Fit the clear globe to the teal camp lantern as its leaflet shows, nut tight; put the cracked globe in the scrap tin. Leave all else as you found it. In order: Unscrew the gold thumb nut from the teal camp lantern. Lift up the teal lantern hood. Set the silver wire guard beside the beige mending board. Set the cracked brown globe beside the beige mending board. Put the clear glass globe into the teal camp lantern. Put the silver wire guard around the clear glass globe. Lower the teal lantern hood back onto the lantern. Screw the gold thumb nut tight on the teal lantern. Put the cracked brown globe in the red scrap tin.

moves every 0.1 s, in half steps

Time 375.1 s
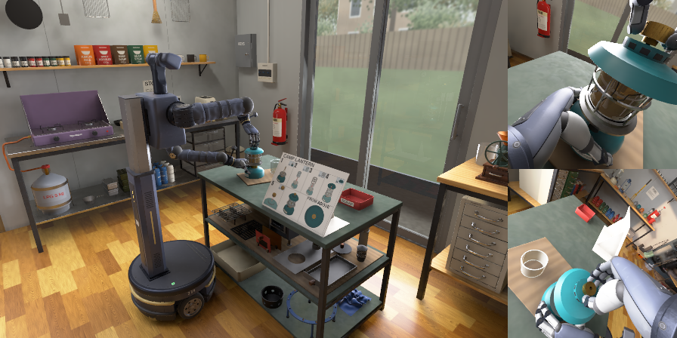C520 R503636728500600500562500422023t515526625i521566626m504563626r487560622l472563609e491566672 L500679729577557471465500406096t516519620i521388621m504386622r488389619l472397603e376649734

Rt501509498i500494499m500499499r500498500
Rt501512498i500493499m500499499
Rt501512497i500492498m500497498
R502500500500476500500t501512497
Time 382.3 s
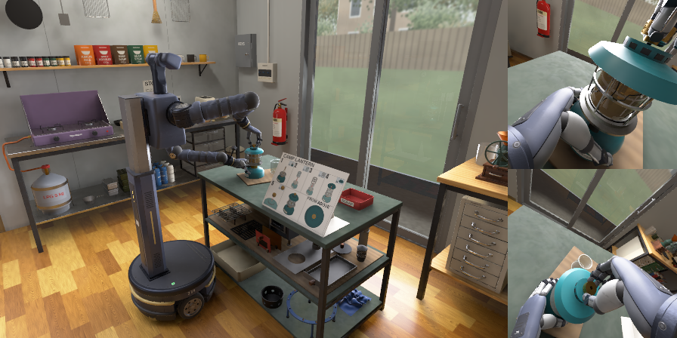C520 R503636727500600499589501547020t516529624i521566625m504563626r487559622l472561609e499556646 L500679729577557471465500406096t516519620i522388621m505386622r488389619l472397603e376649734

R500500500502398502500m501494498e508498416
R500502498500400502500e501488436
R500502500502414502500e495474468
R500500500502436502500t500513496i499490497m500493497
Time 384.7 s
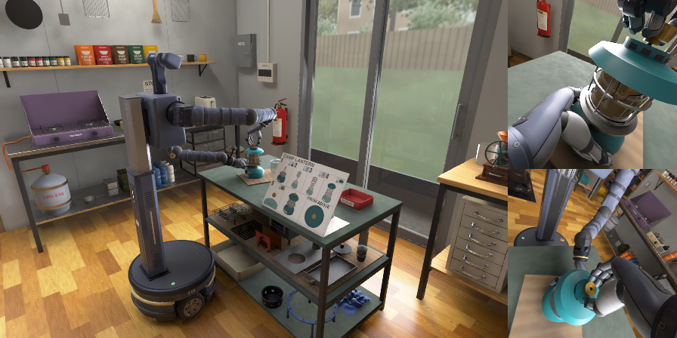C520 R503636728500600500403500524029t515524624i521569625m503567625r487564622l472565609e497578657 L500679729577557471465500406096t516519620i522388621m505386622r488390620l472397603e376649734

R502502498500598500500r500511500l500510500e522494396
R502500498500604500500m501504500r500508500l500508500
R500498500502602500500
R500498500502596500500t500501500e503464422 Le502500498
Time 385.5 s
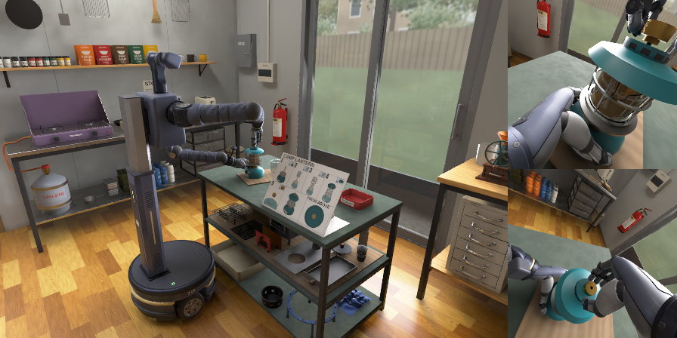C520 R503636727500600499498501600035t515522624i521572625m504573625r487573622l472574609e501566628 L500679729577557471465500406096t516519620i521388621m505386622r488390620l472397603e376648734

R500500500500558500500e496452506
R498500500502558500500
R500500500500558500500
R500500502500564500500e500496522
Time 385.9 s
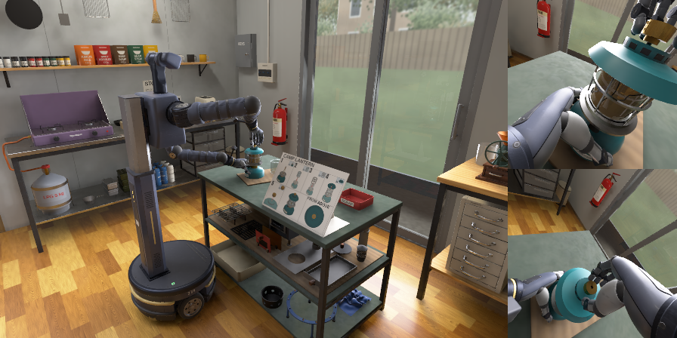C520 R503636727500600499541501591035t515522624i521572625m504573625r487573622l472574609e500559629 L500679729577557471465500406096t516519620i521388621m505386622r488390620l472397603e376649734

R502500502500578500500
R502500502500588500500
R502500502500596500500e499506566
R500500502500602498500
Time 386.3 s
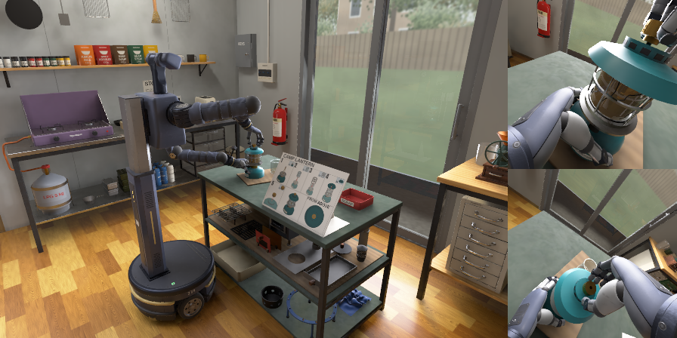C520 R503636727499600500589500545035t515522624i521572625m504573625r487573622l472574609e500560639 L500679729577557472465500406096t516519620i521388621m505386622r488390620l472397603e376649734

R500502502498606498500e488506594
R500502502498606500500
R500500500498606500500e478516590
R500502498498606502500t500504500i500498501m500496500r500495499l500497500
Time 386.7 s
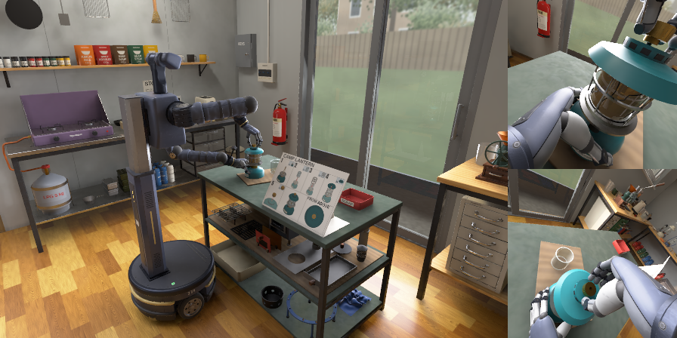C520 R503636727501600501595500468035t515522624i521572625m504572625r487573622l472574609e497563658 L500679729577557471465500406096t516519620i521388621m505386622r488390620l472397603e376649734

R498502500498604502500t500505500i500497501m500495500r500494499l500496500e473520575 Lt495493502i499502501
R498504500498596502500i500496500m500495500r500494500l500495500e469498571
R498500500498560500500t500504500i500494500m500495500r500495500l500495500
R500498500500522500500t500504500i500494500m500495500r500495500l500494500
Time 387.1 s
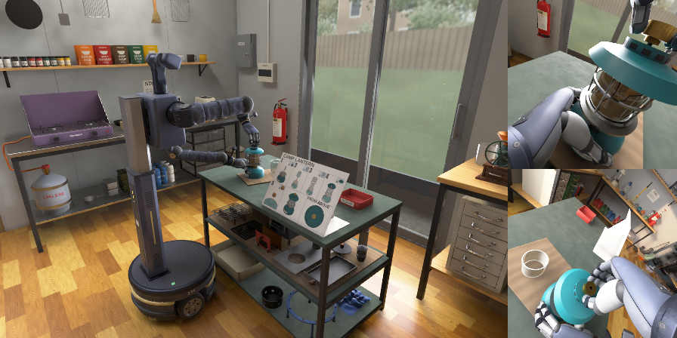C520 R503636728500600500563500422024t515527624i521567626m504566625r487566622l472568610e491565671 L500679729577557471465500406096t516520620i521388621m505387623r488390620l472397603e376649734

Rt500504500i500495500m500495500r500495500l500494500
Rt500499500i500500499m500495500r500495500l501494500
Rm500495500r500495500l501494500
Rm500497500r500495500l500494500
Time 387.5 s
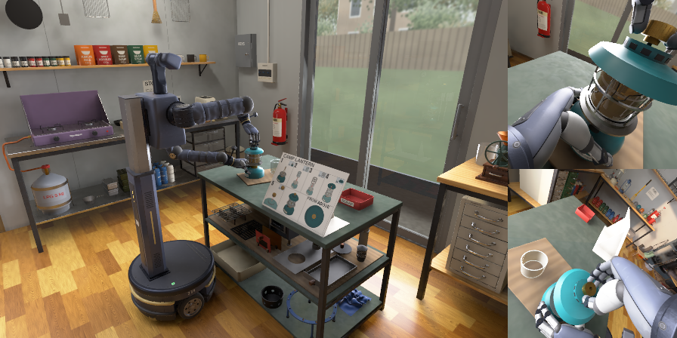C520 R503636727500600500562500422023t515526625i521566625m504561626r487560622l473561610e491565671 L500679729577557471465500406096t516520620i521388621m505387623r488390620l472397603e376649734

R500500500500492500500t501508498i500495499m500499499r500497500l500498500
R500500500500456500500t501513497i500492499m500498498e508482480
R502500502500416500500t500510498i500494499
R502500500500398500500t500510498i500493499e521466440
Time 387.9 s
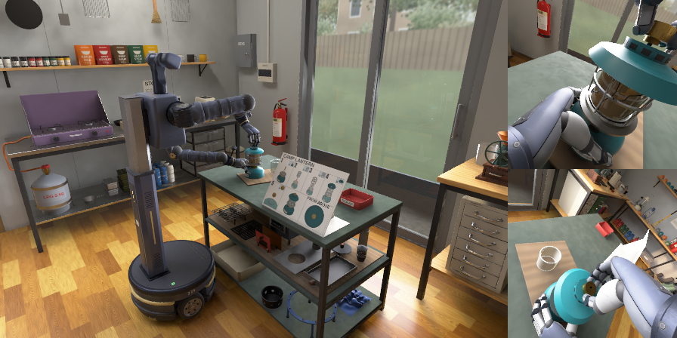C520 R503636727500600500589500455020t515528624i521565625m504562625r487557622l473560610e493562666 L500679729577557471465500406096t516519620i521388621m505387623r488390620l472397603e376649734

R502500500500396500500t500511497i500492498
R500500500500398500500t501513497m500496499
R500500500500398502500t501515496i499491497m500496498e520484412
R500500500500396502500t501516495i499490497m500495498
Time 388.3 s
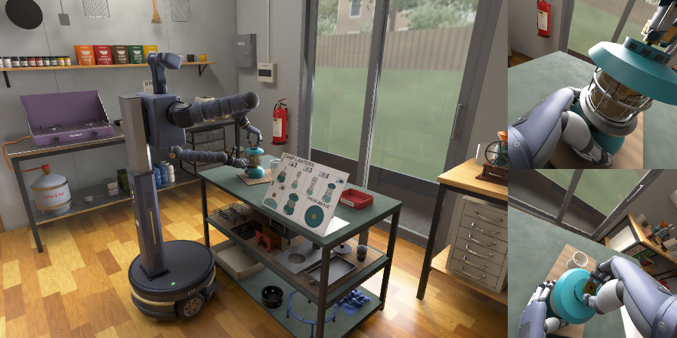C520 R503636727500600499595501532019t515529624i521565625m504562625r487557622l473560610e498556650 L500679729577557471465500406096t516519620i521388621m505387623r488390620l472397603e376649734

R500500500502396500500t501517495i499489497e510492412
R500500498502398502500
R500500498500402502500t501516496m501495498e499486444
R500500500500420502500
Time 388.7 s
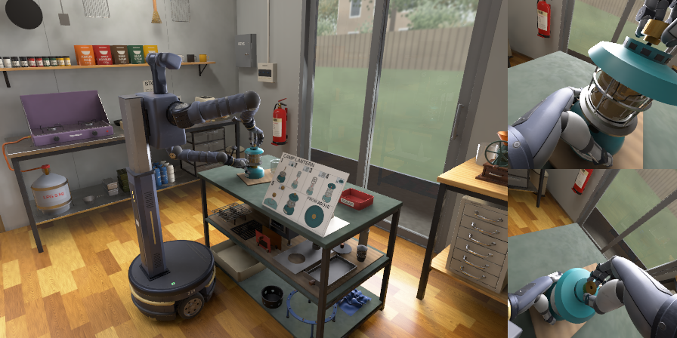C520 R503636727500600499547501588019t515530624i521566626m504562625r487557622l473560610e499554634 L500679729577557471465500406096t516519620i521388621m505387623r488390620l472397603e376649734

R500500500500438502500e496482490
R500500500500448502500
R500500502500450500500e504522486
R500502502500450500500t500513496e510560478
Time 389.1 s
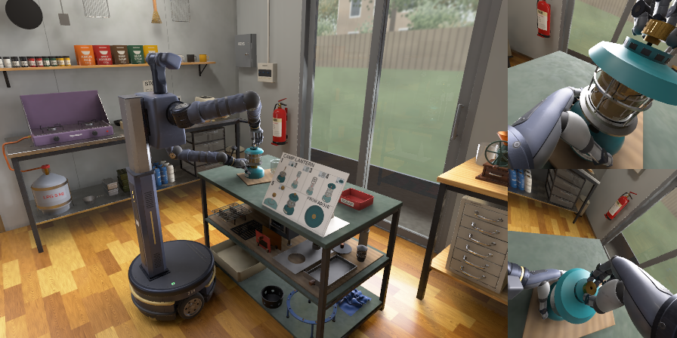C520 R503636727501600499509501600019t515529624i521565626m504562625r487557622l473560610e499554631 L500679729577557471465500406096t516519620i521388621m505387623r488390620l472397603e376649734

R500502500500446502500t500510497i500491497m500495498e510578478
R500500500500442502500e508582492
R500500500500438500500e504580504 Le504498498
R500500500500426500500i499492498m501496499e500582524
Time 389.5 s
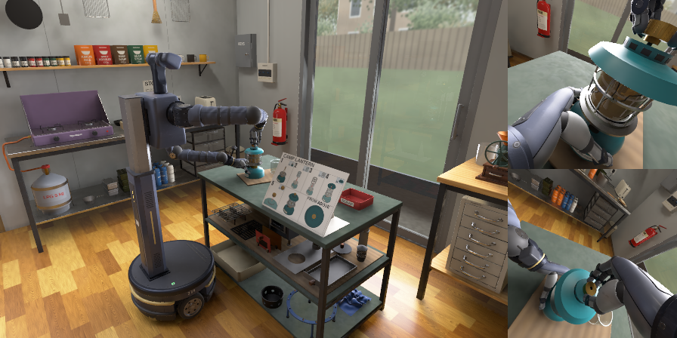C520 R503636727500600499464501593019t515529624i522565625m503562625r487557622l473560610e501571629 L500679729577557471465500406096t516519620i521388621m505387623r488390620l472397603e376649734

R500500498500412500500
R500502500500402500500t501512497
R500502500500396500500t501513496i499490497m501495498
R500500500500394500500t501515496i499489497e484502608
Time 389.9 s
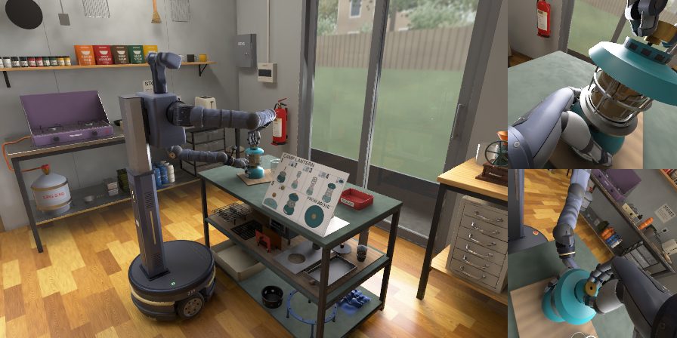C520 R503636727500600500410500544019t514529624i521565625m504562626r487557622l473560610e499581644 L500679729577557471465500406096t516519620i521388621m505387623r488390620l472397603e376648734

R500500500500400500500t501516496e480486612
R500500500498436500500t502517495m500495498
R500500500498476498500
hold
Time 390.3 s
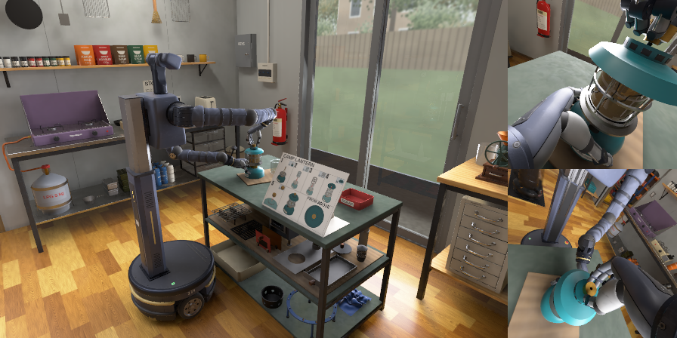C520 R503636727499600500400499507019t514528624i521564625m504561625r487557622l473560610e496580659 L500679729577557471465500406096t516519620i521388621m505387623r488390620l472397603e376649734

hold
hold
R502496500
R502490498t502512497i500493498m500497499
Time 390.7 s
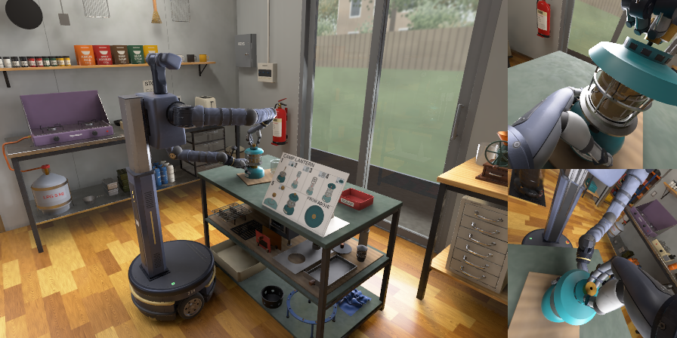C520 R503635727500600500400500507019t514528624i521565625m504562625r487557622l473560610e496579660 L500679729577557471465500406096t516520620i521388621m505387623r488390620l472397603e376649734

R500488498i500492498
R500488500
R502490500
R502492500
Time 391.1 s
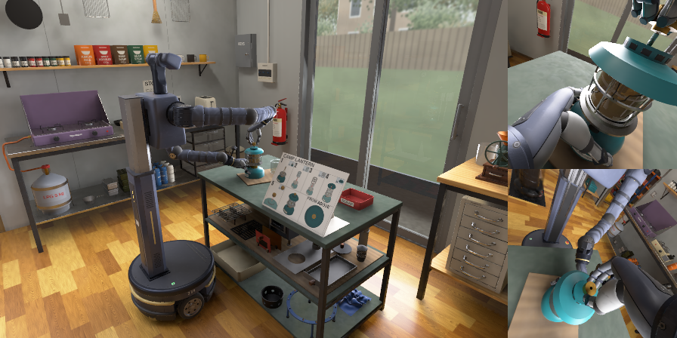C520 R503633727500600500400500507019t515528624i522565626m504562625r487557622l473560610e496578659 L500679729577557471465500406096t516519620i521388621m505387623r488390620l472397603e376649734

hold
hold
R502486500 Lt496493501i500502500m500506501r500504501
R504472496500504500500 Lt498497501i500501500m500503501r500502501l500499500
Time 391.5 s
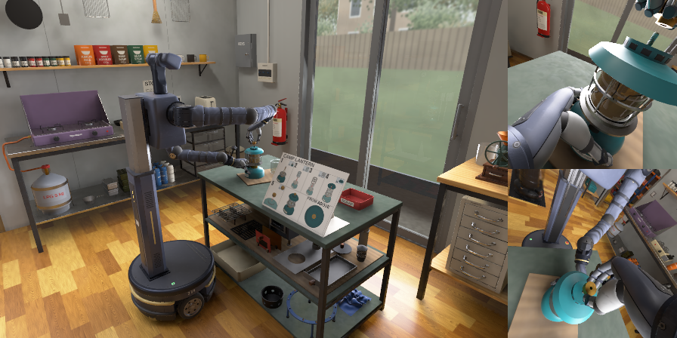C520 R503630727500600500400500507019t515528624i522565626m504562625r487557622l473560610e497577659 L500679729577557471465500406096t516519620i522388621m504387623r488390620l472397603e376649734

R514472488500522500500 Lt500501500i500499500m500499500r500499500
R524484480500544500500e515490442 Lt500502499i500498499m500498499r500498499l500499499
R535500473500560500500e517498426 Lt500503498i500497498m500497498r500497498l500498499
R539514467500568500500i499491497m501496498e516504416 Lt498503497i500496497m500496497r500496497l500496498
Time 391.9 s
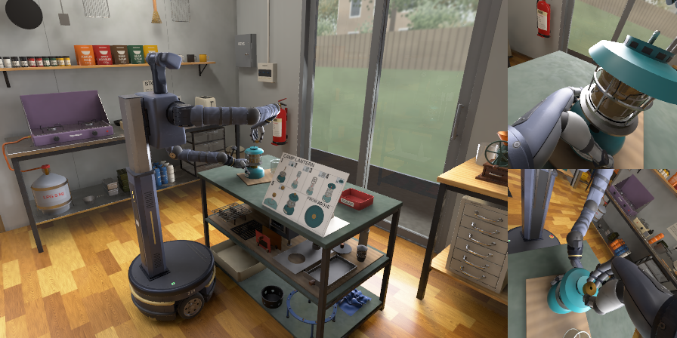C520 R509628722500600499409501542019t515528624i522565626m504562625r487557622l473560610e499576648 L500680729577557471465500406096t517523618i522386620m505384621r488387618l472395602e376649734

R541520465500570500500t502514496i499490497e510504410 Lt498506495i500491494m500492493r500491494l501490493
R541520467502572500500t502515496i499489497m501495498e506502412 L498498502t500512491i499485488m500486488r500485488l499483485
R539518467502572500500t502517495 L488490506t499512490r500488490l498485486
R539518467500570500500i499489496 L474480510t500508493m500492493r500491492
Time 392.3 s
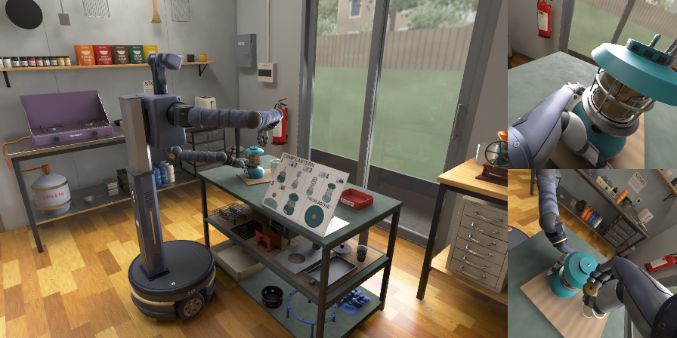C520 R518633715500600500444500583019t515529624i521565626m504562625r487557622l473560610e501576629 L499678729577557472465500406096t515535608i521372608m505371610r487373607l471379589e375650735

R539520467500570500500 L452464517t499503496r500495496l499495495
R541520467500572500500 L434450525l499496495e439504541
R539520467500572500500 L433432527m499500500e443498547
R539518467500570498500 L442418523t500496504i500504504m499505504r500503504l501503503e455496541
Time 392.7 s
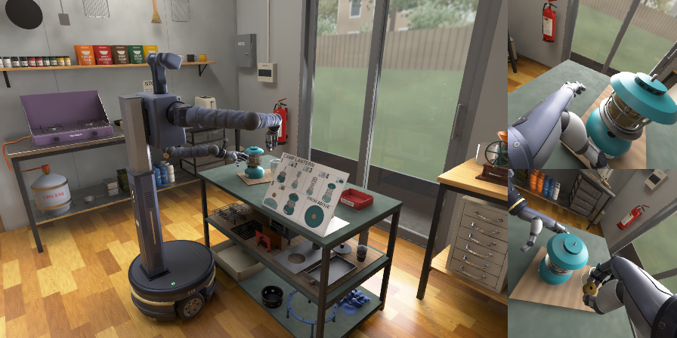C520 R527638708499600499495501600019t515529624i521564625m504562625r487557622l473560610e499575615 L485666734577557472466500406096t515537606i521370607m504369608r487370604l470376584e363650742

R541520467500570498500 L462406515t500495505i500505505m500506505r500505504l501503504e479494534
R541520467502572500500 L482398506i500505504m500506504r500505504e510492524
R541520467502572500500 L504396496i500502501m500501500r500503502l500501502e538488515
R541520467500572500500 L520402490502504502500t500497501i500503501m500501500e560484511
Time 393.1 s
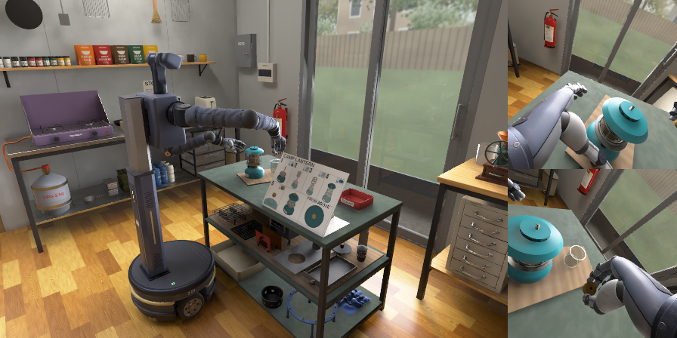C520 R536642700500600500548500588019t515529624i521564625m504562625r487557622l473560610e497572608 L483644735577557472465500406096t515532611i521376612m504375612r487375609l470379588e364649748

R541520467500572500500 L528426489514516514500t500499500i500501501m500500501l500501501e573472527
R541520467498572500500 L530454489528530527500m500500501
R541522469498572500500 L532468489533536535500t500497502i500501501m500501501
R541522471500572498500 L534474489533538537500t500500501i501500500
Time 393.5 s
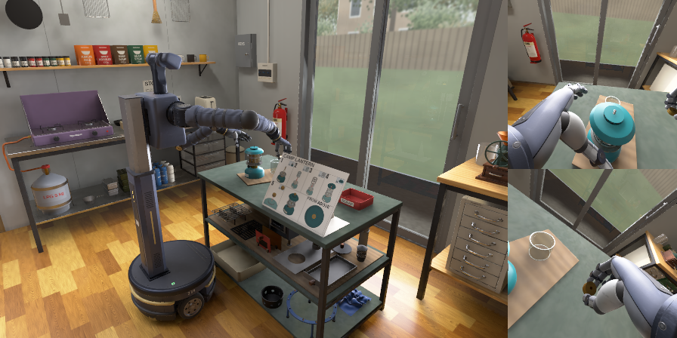C520 R545647693499600500586500551019t515529624i521564625m504562625r487557622l473560610e497573608 L489635732556577470445509417096t515530612i521377613m504375613r488375609l471380589e381641755

R539524471500572498500 L538478485533538537500i500501500
R535528471498574500500e509514536 L540482481535538535500i500499499
R528532475498574500500e511514546 L542484479535540535500
R524538480498568500500e511518554 L542486481535538537500
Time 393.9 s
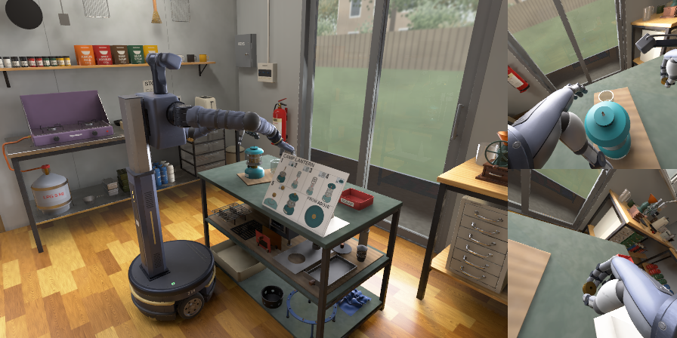C520 R552653687500600500600500499019t515529624i521564625m504562625r487557622l473560610e499576615 L497632729525595482420509440096t515531612i521377612m504376614r488375609l470380589e400626760

R524560480498544500500 L540486479533536535500e578410501
R524584480 L538488479529534531500e568398509
R514602484500504500500 L528492485522526522500e550412509
R504602494t501516496i499488497 L518494490514516514500e530440505
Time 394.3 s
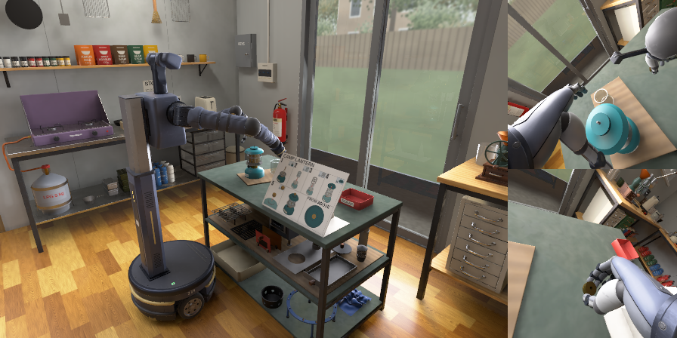C520 R557669684500600500599500485019t515529624i521564625m504562625r487557622l473560610e499584623 L503630725503600497409501459096t515531612i521376612m504376614r488375609l470380589e414606761

R498590500 Le514470502
R498572502 L500498502502502500500
R498548502
R498528500
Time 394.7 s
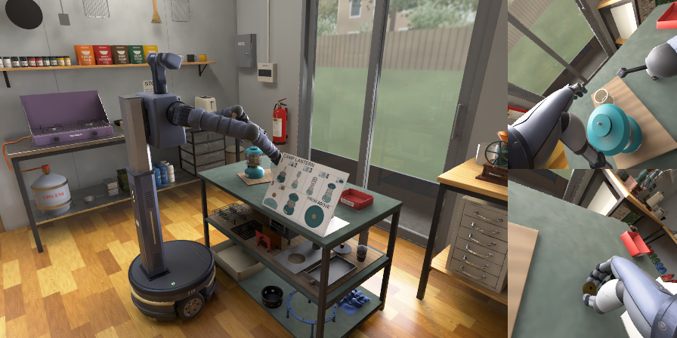C520 R556686684500600500599500485019t515528624i521564626m504562625r487557622l473560610e498593629 L504630726500600500407500462096t515531612i521376612m504376614r487375609l470380589e416602761

Rt501513497i499490497m500496499
R500502500t501508498i499494498m500498499
Rt500503499i500498499m500499499
Rt500499500i500501500m500501500r500501500l500501500
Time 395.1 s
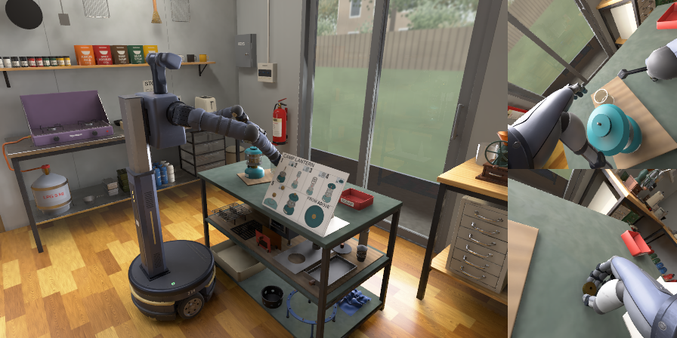C520 R556687684500600500599500485021t515527625i521565625m504562625r487557622l473560610e498594629 L504630725500600500407500462096t515531612i521376612m504376614r487375609l470380589e416602761

Rt500498500i500502500m500502500r500503500l500503500
Rt500497500i500503500m500504500r500504500l500504500
Rt500496500i500504500m500504500r500505500l500505500
Rt500490500i500511500m500513500r500513500l499516500
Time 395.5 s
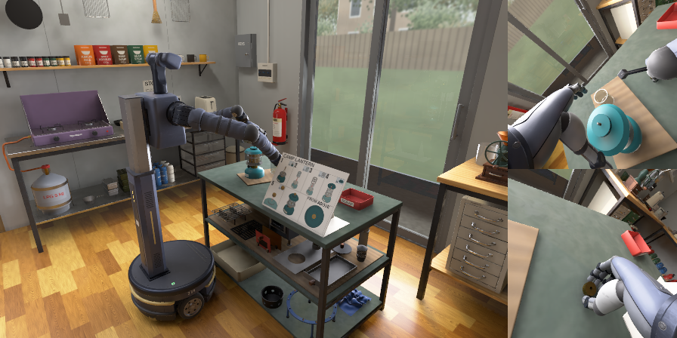C520 R556687684500600500599500485029t515524625i521569626m504566625r487562622l472565610e498594629 L504630725500600500407500462096t515531612i521376612m504376614r488375609l470380589e416602761

Rt500492500i500508500m500511500
Rt500495500r500512500l500511499
Rr500507500l501504499
hold
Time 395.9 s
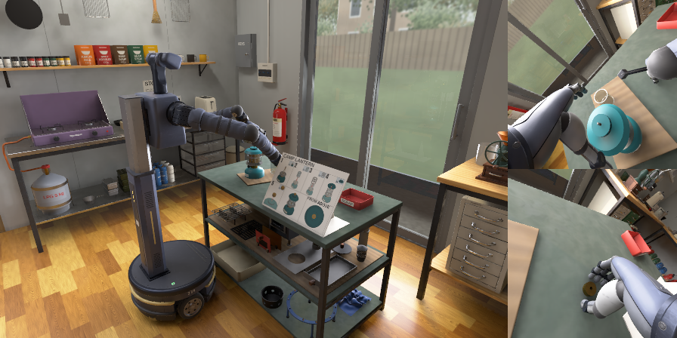C520 R556687684500600500599500485044t514517625i521576625m504576625r487576622l472578609e498594629 L504630725500600500407500462096t515531612i521376612m504376614r488375609l470380589e416602761

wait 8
R498498500
hold
hold
hold
R500486500 L500510500
R500472500 L500524500e498500504
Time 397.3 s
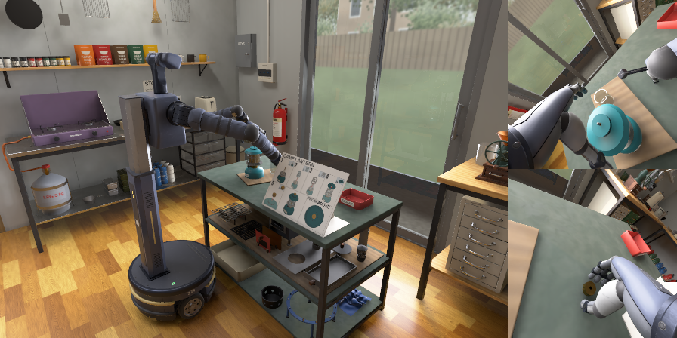C520 R556687684500600500599500485044t514517625i521576625m504576625r487577622l473579609e498593628 L504630725500600500407500462096t515531612i521376612m504376614r487375609l470380589e416602761

R500460500 L500544500e496492514
R500454500 L500558500500498500500e496492514
R500458500 L498560502e494506506
R500468500 L500550502e492516500
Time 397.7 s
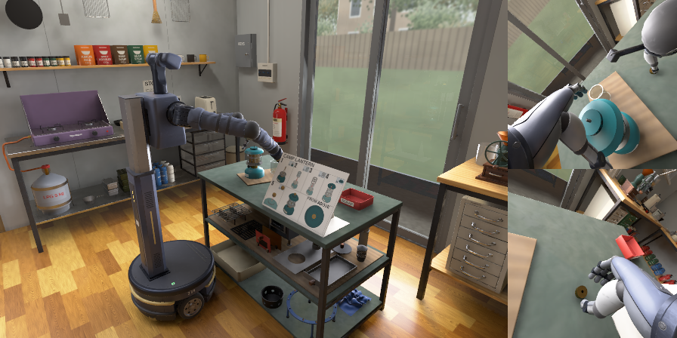C520 R556677684500600500599500485044t515517625i521576625m504576625r487577622l473579609e499589625 L504642725500600500408500461096t515531612i521376612m504376614r488375609l470380589e415602763

R500482500 L500538500
L498526498
R498498500 L500512500
hold
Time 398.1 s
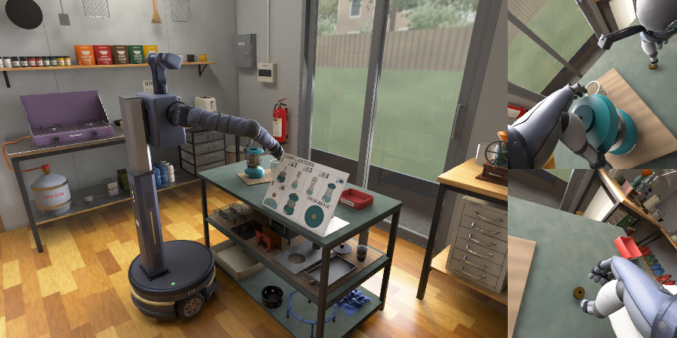C520 R556675684500600500599500485044t515517625i521576625m504576625r487577622l473579609e499587624 L504648725500600500408500461096t515531612i521376612m504376614r488375609l470380589e414605762

R500500500 L500500500
Lt500496503i500503503m500504504r500504503l501503503
Lt500495503m500505504r500504504
Li500504504m500505504r500504504l501503503
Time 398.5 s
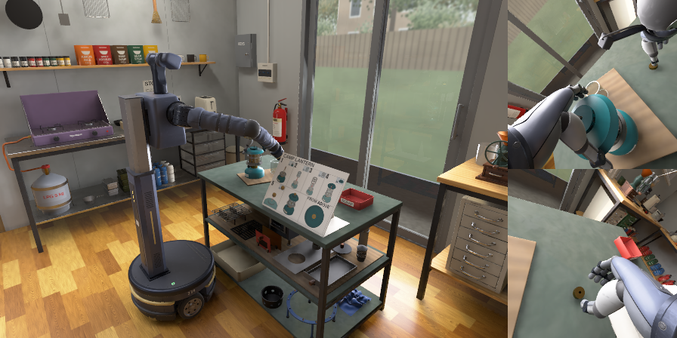C520 R556675684500600500599500485044t515517625i521576625m504576625r487577622l473579609e499587624 L504648725500600500408500461096t515527615i521379614m504380617r488378612l471382592e414605762

Li500505504m500506504r500505504l501503503
Li500506504m500505504r500506504l500504503
Lt500499501i500507505m500506504r500506504l500504504
Lt500498502i500507504m500506503r500506503l500504504
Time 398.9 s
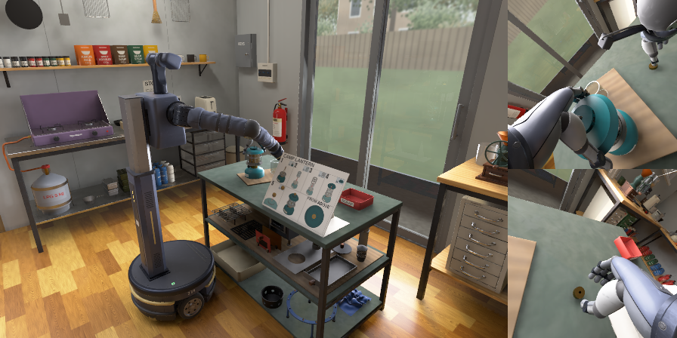C520 R556675684500600500599500485044t515517625i521576625m504576625r487577622l473579609e499587624 L504648725500600500408500461096t515525616i521384619m504385621r488384617l472386595e414605762

Lt500496502i500507504m500506503r500506503l500504504
Lt500496502i500508504m500506503r500506503l500505504
Lt500495502i500503501m500501500l500507505
Lt500498501i500503501m500501500r500506502l500507504
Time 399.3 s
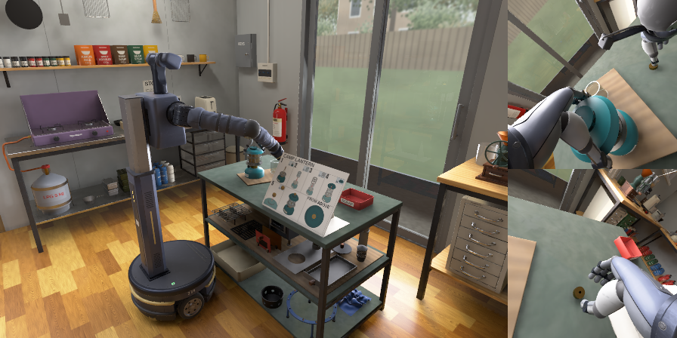C520 R556675684500600500599500485044t515517625i521576625m504576625r487577622l473579609e499587624 L504648726500600500408500461096t515522618i521389622m504389623r488391620l472394601e414605762

Lt500494502i500505501m500502499
Lt500490503i500508502m500504500
Li500507502m500504501r500503501
Li500507502
Lt499492503i500507502r500504501
